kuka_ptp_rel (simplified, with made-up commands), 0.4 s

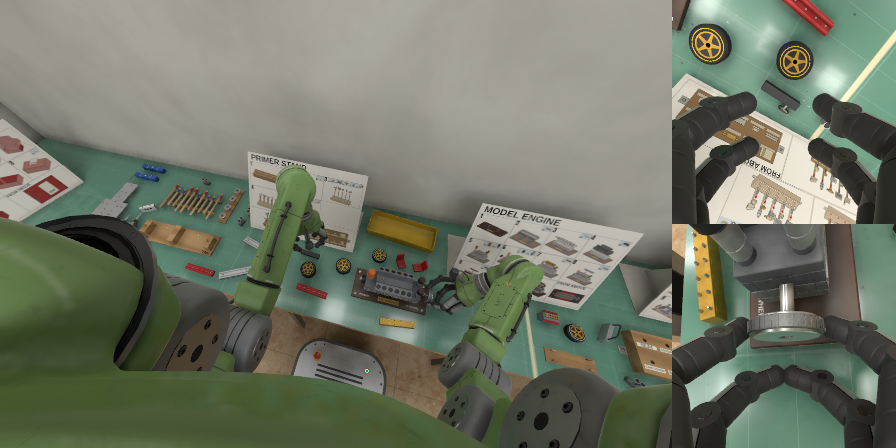R joints 28 -5 28 65 141 156 97, 374 -235 50, -21 58 -79, 96 -2 -27, 45, tips 19 -29 147, 18 33 147, -18 6 141, -18 -7 142. L joints -2 -45 87 66 54 -140 -4, 401 188 192, -1 0 -100, -50 87 1, 38, tips 19 27 146, 18 -27 146, -18 -26 146, -18 27 147. Torso joints 814. Base. Camera 98 17 845, 50 13 -85, 26 -97 0

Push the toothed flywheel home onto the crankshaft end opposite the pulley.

R: PTP_REL {A1 -1.01, A2 -0.52, A3 -0.38, A4 1.39, A5 0.76, A6 -0.45, A7 1.60}
R: GRIP(30.3)
L: PTP_REL {A1 -0.02, A2 -0.07, A3 0.02, A4 0.05, A5 0.00, A6 0.00, A7 0.02}
L: GRIP(38.0)
